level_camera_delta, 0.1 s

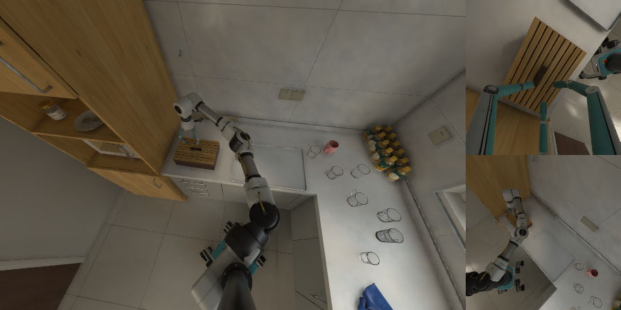R -274 858 622, -4 100 -6, -15 -6 -99, 50, tips 0 -31 200, 27 15 199, -27 16 199. Base. Head -46 59. Camera 1076, 0 86 51, 100 0 0

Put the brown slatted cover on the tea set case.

done
